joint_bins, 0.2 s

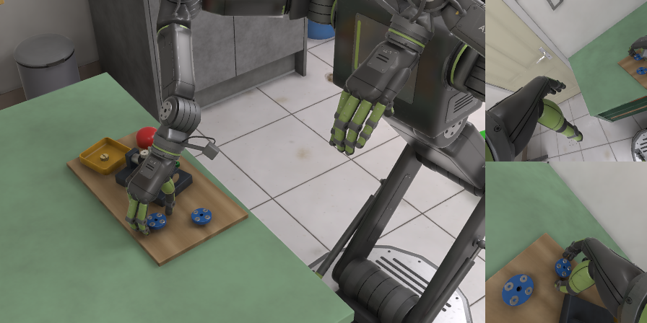R joints 99 38 -120 97 -125 46 -109, 570 -167 851, 1 -1 -100, 99 14 0, 53, tips 15 13 125, 24 81 125, 6 81 126, -10 41 66, -21 39 60. L joints 125 54 -77 122 95 -100 68, 378 189 1184, 0 0 -100, -100 0 0, 96, tips 15 12 123, 21 -106 124, 4 -106 125, -13 -107 122, -28 -104 102. Torso joints 383. Base. Camera 1082 761 1847, -48 -60 -63, -76 65 -3

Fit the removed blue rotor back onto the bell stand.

128 128 128 127 129 128 127 117 128 133 128 128 124 128 128 124 128 128 128 128 128 128 128 128 128 128 128 128 128 128 255 128 128 128 128 128 128 128 128 128 128 128 128 128 128 128 128 128 128 128
